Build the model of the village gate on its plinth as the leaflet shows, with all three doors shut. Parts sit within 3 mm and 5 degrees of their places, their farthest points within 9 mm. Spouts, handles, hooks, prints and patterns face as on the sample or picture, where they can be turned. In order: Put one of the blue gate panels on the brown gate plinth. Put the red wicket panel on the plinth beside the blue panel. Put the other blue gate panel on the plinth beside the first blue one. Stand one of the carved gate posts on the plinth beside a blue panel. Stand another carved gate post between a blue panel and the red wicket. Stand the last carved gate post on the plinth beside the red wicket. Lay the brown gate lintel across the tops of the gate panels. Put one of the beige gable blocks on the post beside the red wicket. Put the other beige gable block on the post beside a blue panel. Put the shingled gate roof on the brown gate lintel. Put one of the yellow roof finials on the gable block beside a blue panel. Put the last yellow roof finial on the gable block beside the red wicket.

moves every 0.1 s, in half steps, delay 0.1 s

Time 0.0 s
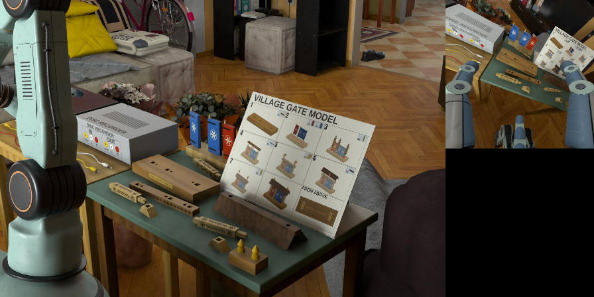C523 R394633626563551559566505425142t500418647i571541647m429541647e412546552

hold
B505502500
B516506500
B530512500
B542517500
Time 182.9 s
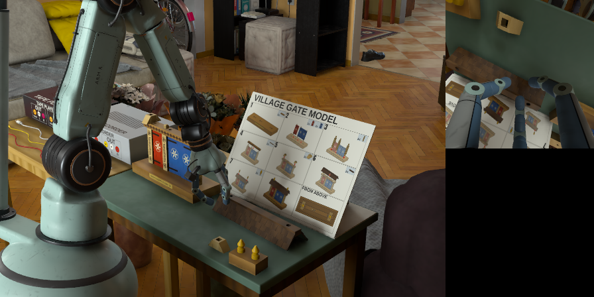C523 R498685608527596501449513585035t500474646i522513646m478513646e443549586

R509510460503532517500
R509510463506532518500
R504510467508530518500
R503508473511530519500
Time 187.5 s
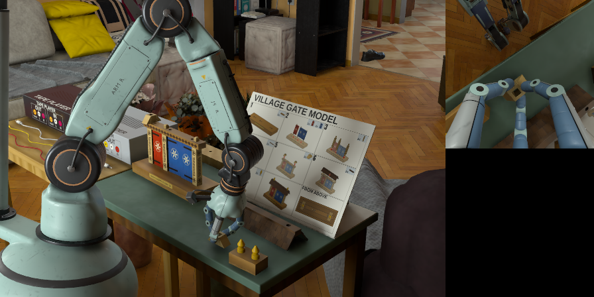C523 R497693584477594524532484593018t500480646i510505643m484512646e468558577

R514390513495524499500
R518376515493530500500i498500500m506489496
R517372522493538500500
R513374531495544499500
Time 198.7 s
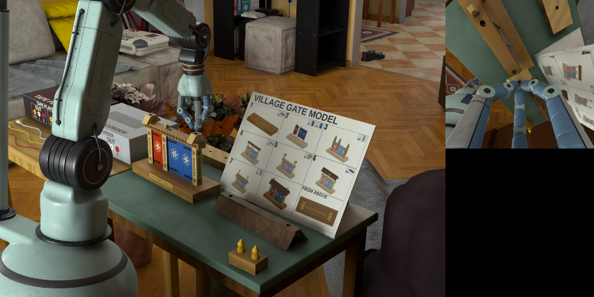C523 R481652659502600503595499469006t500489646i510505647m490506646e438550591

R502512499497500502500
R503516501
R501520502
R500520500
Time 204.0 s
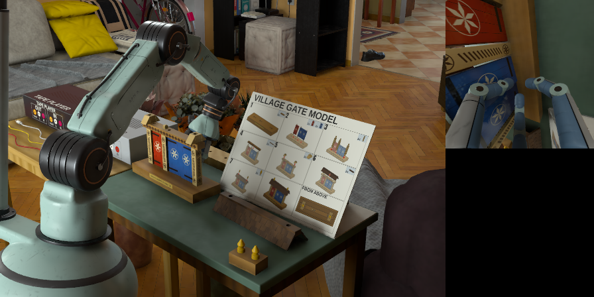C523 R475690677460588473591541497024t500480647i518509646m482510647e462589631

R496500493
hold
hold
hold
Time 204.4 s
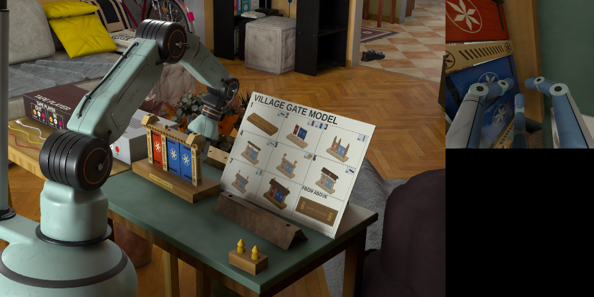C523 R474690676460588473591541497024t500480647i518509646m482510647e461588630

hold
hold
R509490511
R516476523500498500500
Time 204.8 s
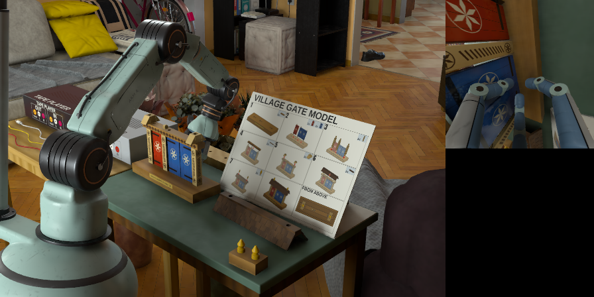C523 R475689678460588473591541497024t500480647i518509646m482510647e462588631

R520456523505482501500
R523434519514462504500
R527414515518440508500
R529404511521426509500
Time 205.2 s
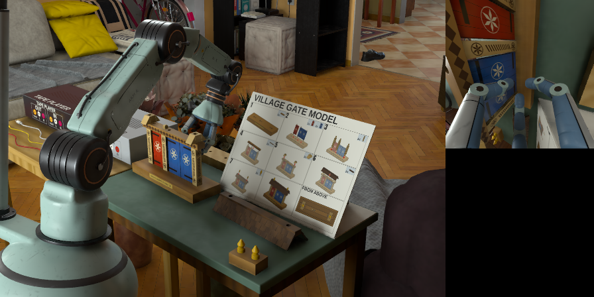C523 R481673682467589470585542532024t500480647i518509646m482510647e461587631

R531408505520416511500
R530418496519412512500
R531436487515410514500
R532454479512410516500
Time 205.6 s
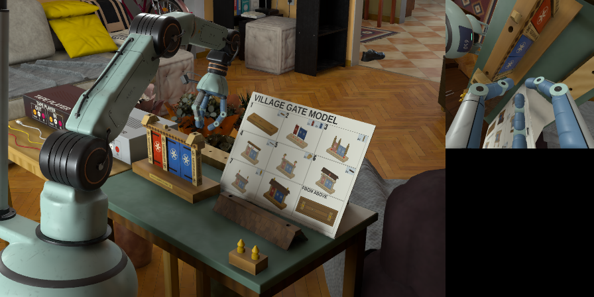C523 R487658681479591465549541577024t500480647i518509646m482510647e458583628

R534470471510410517500
R535480464506412518500
R535492457502410520500
R535502452500408521500
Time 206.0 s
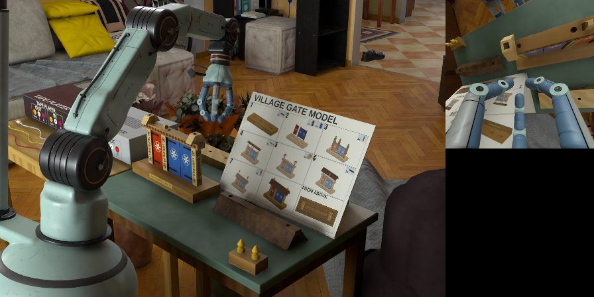C523 R495653673493591460484539591024t500480647i518509646m482510647e457578625

R537514444498410520500
R538520441494412522500
R538524437490410522500
R537528435488410523500
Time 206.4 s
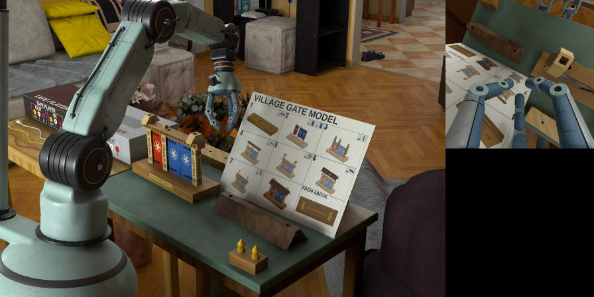C523 R504657660507589456425534557024t500480647i518509646m482510647e455571619

R536530433484412525500
R533530433482414524500
R532532431479414524500
R530534427475414524500
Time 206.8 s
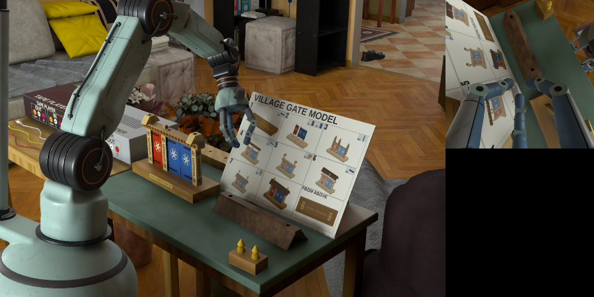C523 R512664645522586453402521494024t500480647i518509646m482510647e455566613

R528536424471416526500
R526542421469418527500
R525546414465420527500
R523548411464424525500
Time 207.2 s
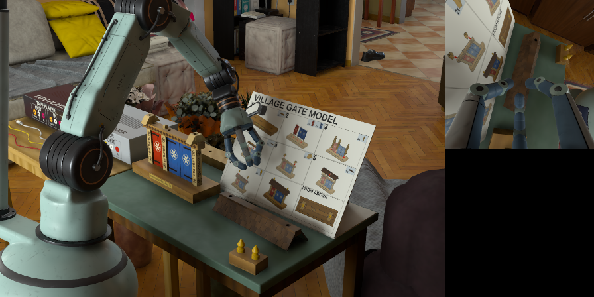C523 R519673627535580451424494435024t500480647i518509646m482510647e455564609

R519550417466434522500
R516550428472446519500
R512544452482468513500
R506538471491486505500
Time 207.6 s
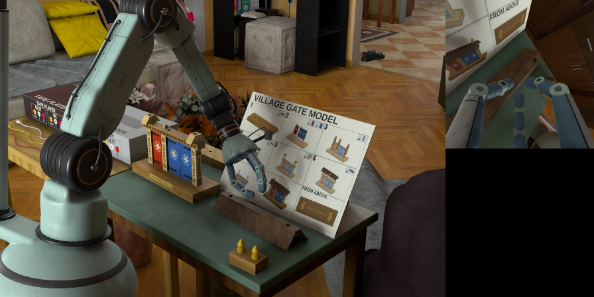C523 R522683612544575451457470415024t500480647i518509646m482510647e459565608

R502522487
hold
hold
R500500500500500500500t500496500i504503501m496502500
hold
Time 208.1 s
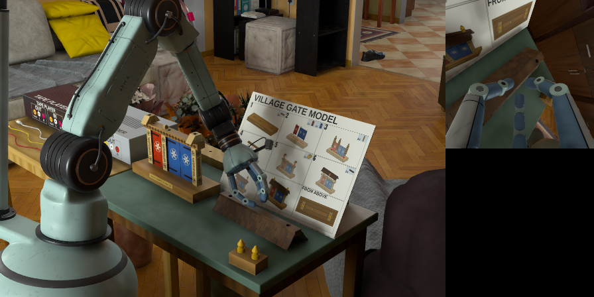C523 R523686610545575451459468415024t500480647i518509646m482510646e460566608

Rm497502500
hold
hold
hold
R501498497506500506500
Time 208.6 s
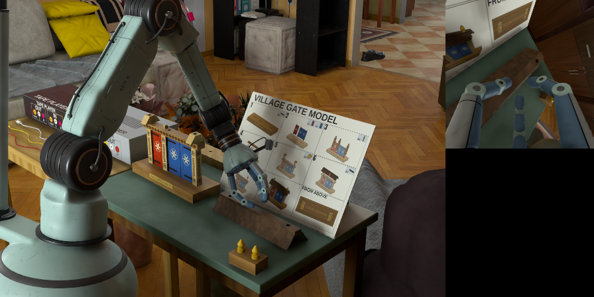C523 R523686610545575451459468415033t500476647i521512647m479512647e460566608

R501498497510500510500
R501498495512500514500
R502498496512500514500
R502498499508500507500
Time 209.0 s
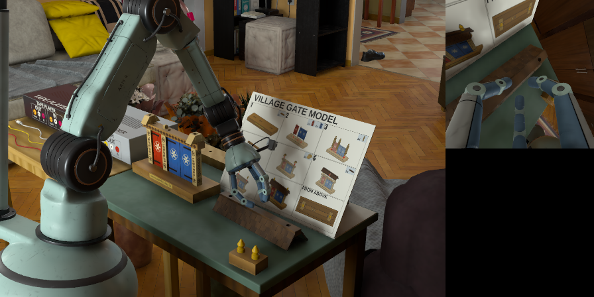C523 R523686610537583458462473412033t500476647i521512647m479512647e460563604

R500500500
hold
hold
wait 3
R500514500
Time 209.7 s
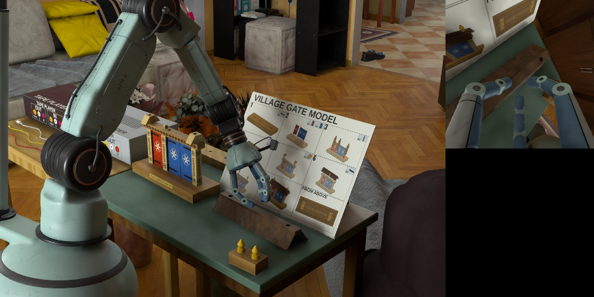C523 R523686610538583459462473412033t500476647i521512647m479512647e460563604

R500528500
R500532500501498502500
R500528500
R502518499
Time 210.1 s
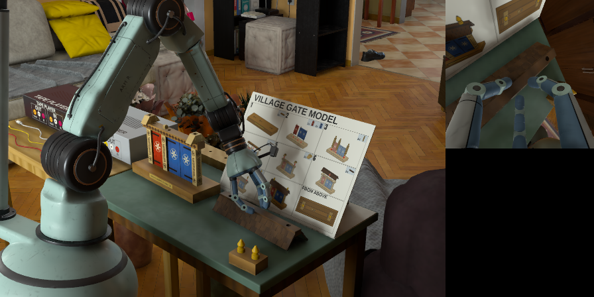C523 R523692610537583459463473411033t500476647i521512647m479512647e463566606

hold
R500500500
hold
Rt500506500i494497500m505497500
Rt500504500i498499499m502499500
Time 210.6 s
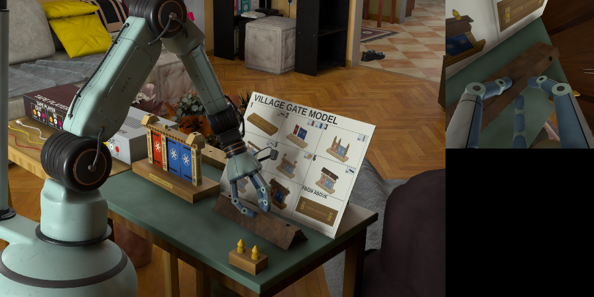C523 R523693610537583459463473411031t500477647i521512647m480512647e463567606

Rt500505498i493496497m506497498
Rt500506496i491495495m509494495
Rt500507497i491495496m509494495
Rt500507497m508493496
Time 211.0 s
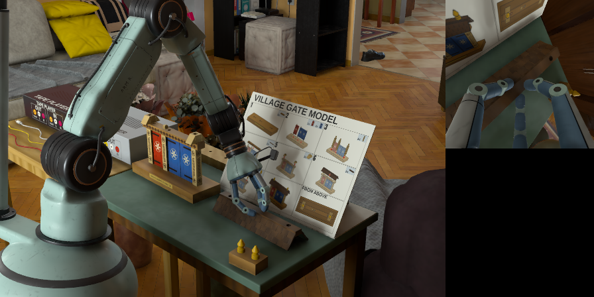C523 R523693610537583459463473411019t500480646i511507643m484511645e463567606

hold
Rm506492497
Rt500507498i499499500
R498498501
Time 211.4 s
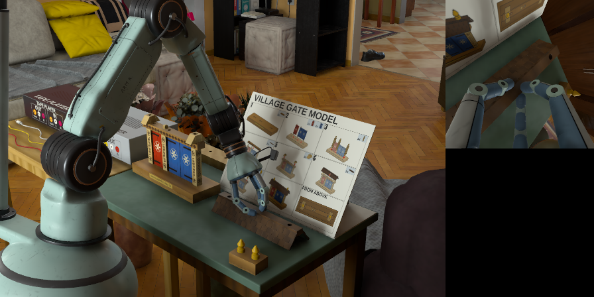C523 R523693610537583459463473411017t500480646i509505642m485511646e463567606

R497484502
R491468505502504499500
R478452510510514497500t500505498i503502501m502493498
R465438515519526496500t500504498i504502502m501493498
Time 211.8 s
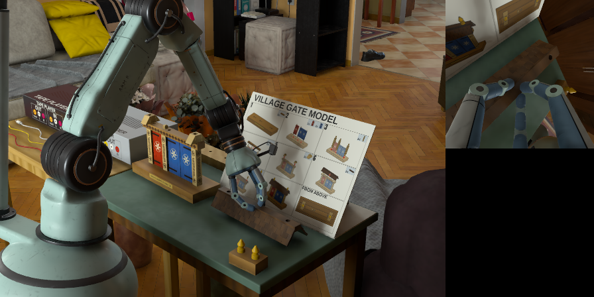C523 R521687611536584460458476412017t500480646i509505642m484511646e459563604

R456428520528538496500t500505498i502502501m502493498
R456426523529546495500i499500500m505493497
R455430521530548496500t500507497i498499499m507493496
R457434522530548499500i497498499m508493496
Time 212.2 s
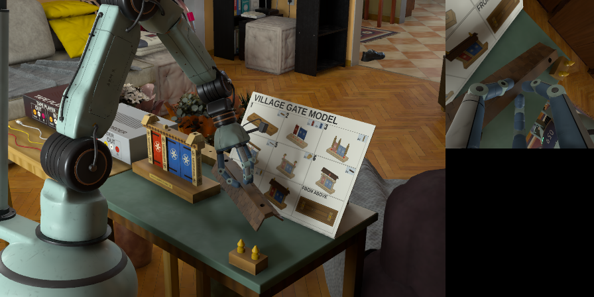C523 R511671616528591469432496426019t500480646i510506643m482510646e447553594

R459436521528550500500
R461440520526552501500t500507497m507492496
R463442519526552501500
R464444518525552504500
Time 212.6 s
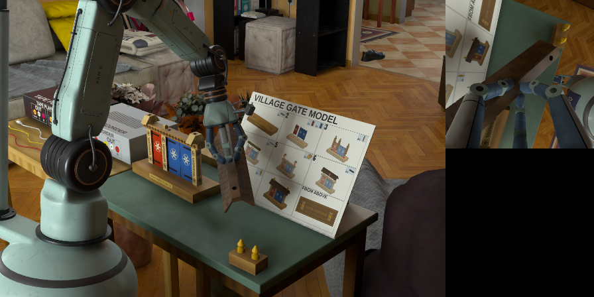C523 R502658621519596480410508457016t500480646i508505642m484511646e437548585

R465448520524554505500
R466450522522554506500
R466454522521554509500
R469458522519554510500m506490496
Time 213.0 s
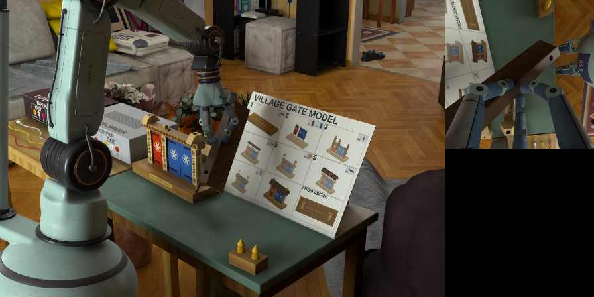C523 R494647625508599491400508498016t500480646i508505642m484511646e431545578

R470460524516552512500
R469464527514552513500
R469466527515554514500
R470470529513554515500
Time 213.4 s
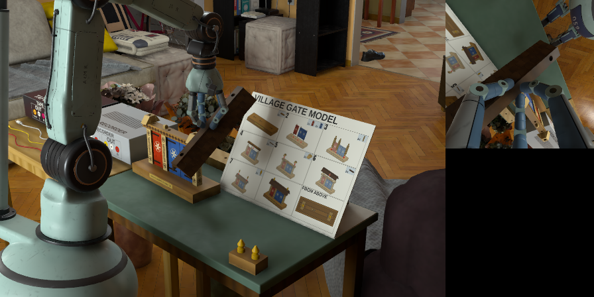C523 R487639631498600502407497538016t500480646i508505642m483510646e428545575

R471472530512554516500
R472476535511552519500
R471480538509552520500
R472484539509552520500
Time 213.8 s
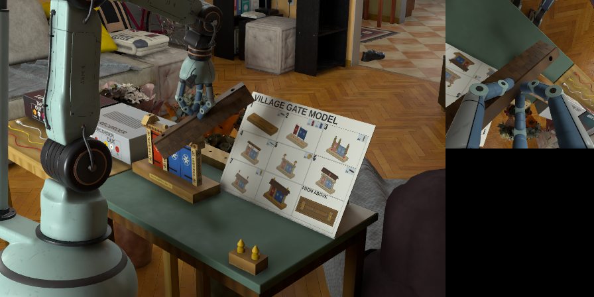C523 R479634640486598515435480573016t500480646i508505642m483510646e427544575

R473488541509552523500
R471492546507552524500
R473500553503550526500
R474506559503548529500
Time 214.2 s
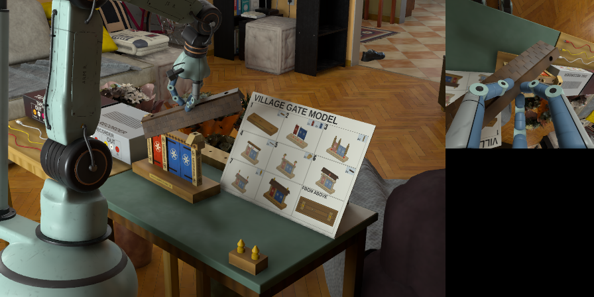C523 R473633651476594526473468591017t500480646i508505642m483510646e429545576

R474514563503548529500
R474520568501550530500
R472524572499548531500
R472530576499546531500t501508497m505491496
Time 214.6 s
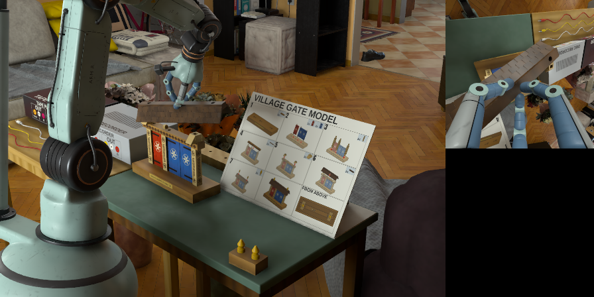C523 R467636665468588535509466594017t500480646i508505642m483510646e434547583

R474540571498540529500
R474546563498530524500
R485548541500516512500
R493544520502506503500
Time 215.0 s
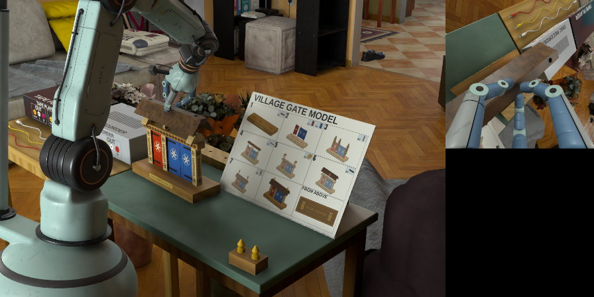C523 R462646678462583542536471589017t500480646i508505642m482509646e440550591

R497526506
R500510500
hold
hold
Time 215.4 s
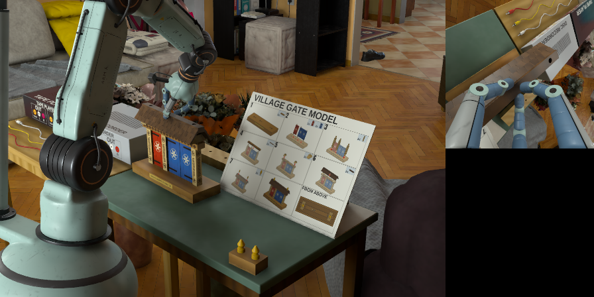C523 R462649679462582543536471589017t500480646i508505642m482509646e441551593

R500498500
hold
hold
R499502498504496495500
R501506497509492492500
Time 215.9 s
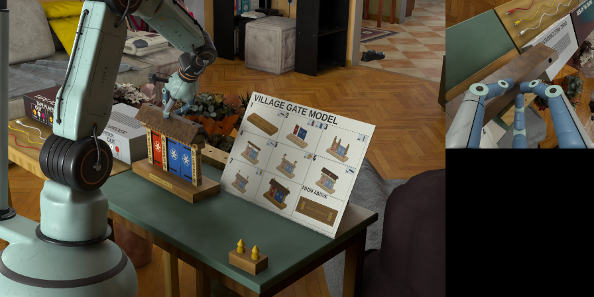C523 R462649679463582543536470589017t500480646i508505642m482509646e441551593

R501508497506492494500
R501510497
R500510500500500500500
R500510500
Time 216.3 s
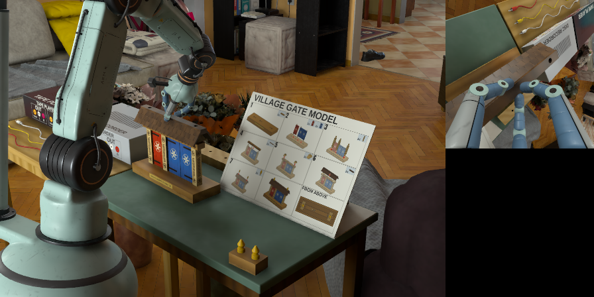C523 R462651679463582544531466589017t500480646i508505642m482509646e441551593

hold
hold
hold
R500500500t500504498m504496498
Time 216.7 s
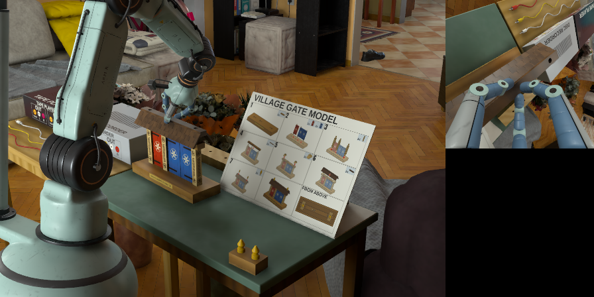C523 R462652679464582544531466589017t500480646i508505642m482509646e441551593

Rt500499500m501500500
Rt500498500i502501500m498501500
Rt500496500i504502500m496502500
hold
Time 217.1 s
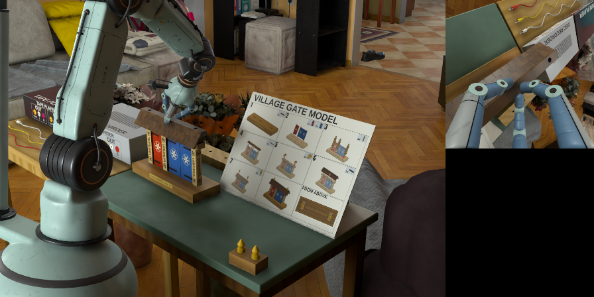C523 R462652679464582544531466589021t500477647i509505642m481510646e441551593

Ri504502501m498501500
Ri507504503
Ri508505503
Ri507504503m500501500
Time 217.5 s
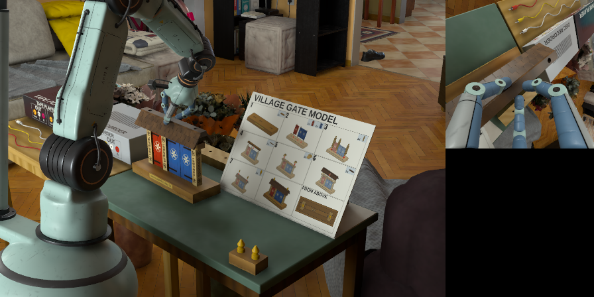C523 R462652679464582544531466589028t500475647i515508644m479511646e441551593

Ri505503502
hold
hold
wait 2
R502486499t500501500i499499500m501499500
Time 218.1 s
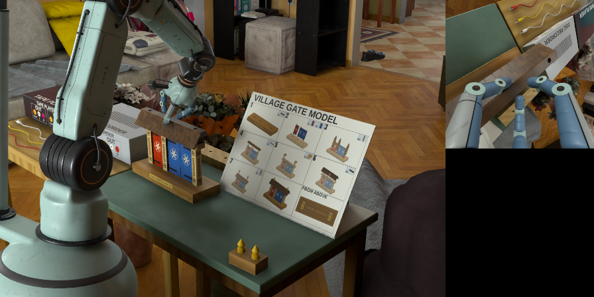C523 R462652679464582544531466589033t500475647i521512646m479512646e441551593

R505474493t500505499i494497498m506497498
R516474475501502497500t500501500i499499500m501499500
R530480453500502493500t500504498i495497498m505497498
R546484427499506487500t500502500i500500501m501499501
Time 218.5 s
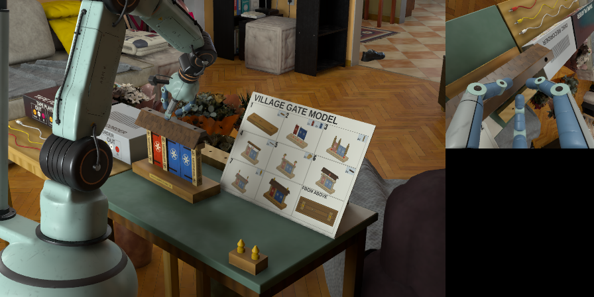C523 R464648675465582545531465588027t500478646i518510646m482511646e439549588

R558490412499510482500t500502499i498499499m502499499
R563494401500512479500t500504499i495497498m505497498
R566500395500514479500t500499500i499500500m501500500
R564506391497516479500t500502500i497498499m503498499
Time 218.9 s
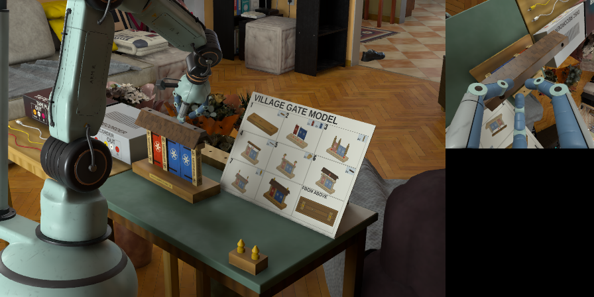C523 R478646655480586547533460586019t500481645i514508644m485508644e431545578

R560512392495518480500t500497502i504502502m496502502
R554520393493518483500t500501500i499499500m501499500
R550530390488520486500t500498501i503502502m497502502
R547536390483520491500t500500501
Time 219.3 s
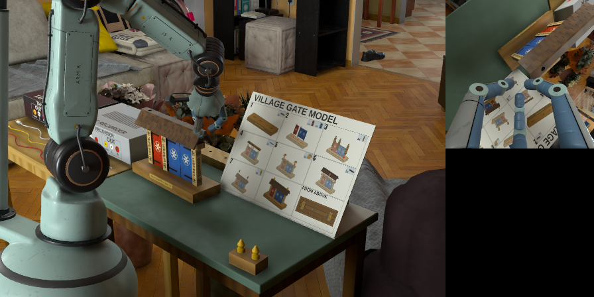C523 R492650628499589545540459582020t500480646i515509646m485509646e425544575

R543542390481522495500
R537548391478522499500
R535552392475520501500
R532556391472518504500
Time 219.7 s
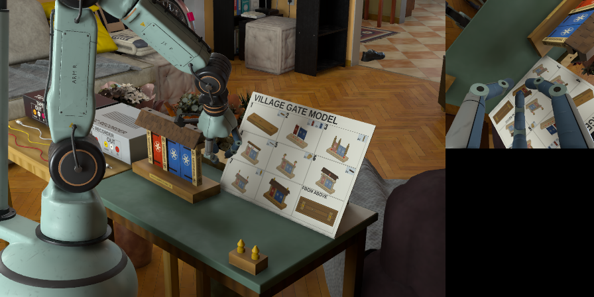C523 R500658607506594534550468580024t500480647i517510647m483510647e430545577

R529558393472518507500
R529560393470516508500
R526562397470514508500
R525560407472512507500
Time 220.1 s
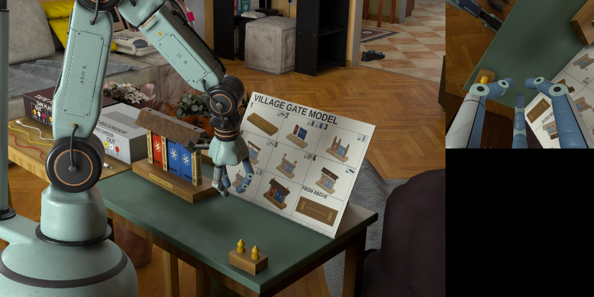C523 R506671583504599514561487578024t500480647i517510647m483510647e444548577

R521556421478510506500
R515548445488506503500
R507538468
R502522487
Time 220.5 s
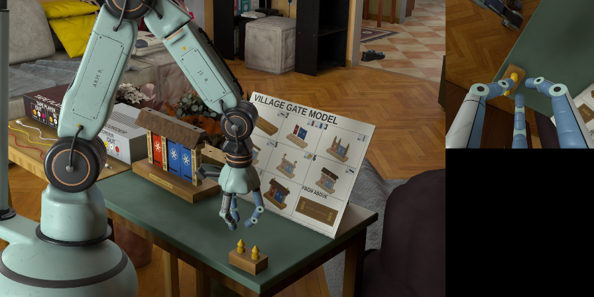C523 R510682568501600502566498575024t500480647i517510647m483510647e456552576

R501506497497500499500
hold
R500500500
hold
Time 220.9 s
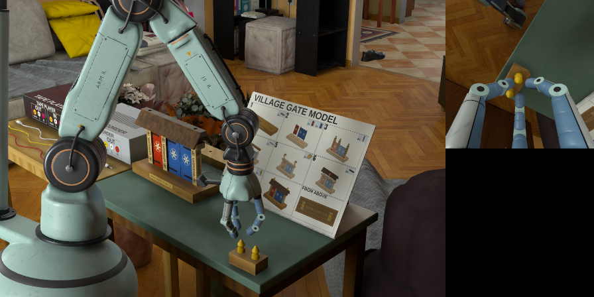C523 R510684567501600501566499575024t500480647i517510647m483510647e457552576

hold
hold
R502518499
R504538495
R504546495
